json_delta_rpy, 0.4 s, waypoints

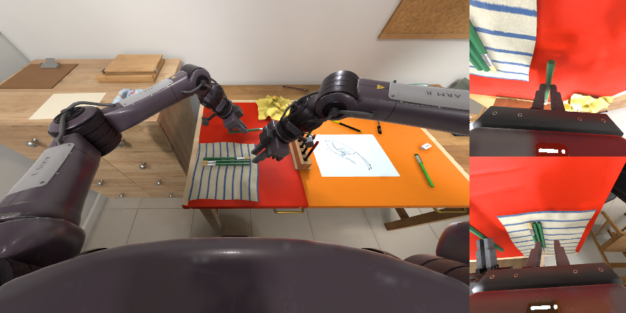R 424 -72 844, 0 50 -86, -100 -1 0, 25. L 592 -40 797, 8 -56 -82, 99 13 0, 11. Base. Head 0 56. Camera 127 -1 1284, 56 0 -83, 0 -100 0

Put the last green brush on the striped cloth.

{"right": {"position": {"x": -0.1, "y": 0.4, "z": 0.0}}, "left": {"position": {"x": -85.2, "y": 70.8, "z": 8.6}, "rotation": {"roll": -0.3, "pitch": 0.4, "yaw": -5.4}, "grip": 0.08}, "base": {"forward": 0.0, "left": 0.3, "turn_left": 0.0}, "head": {"pan": -0.1, "tilt": 0.0}}
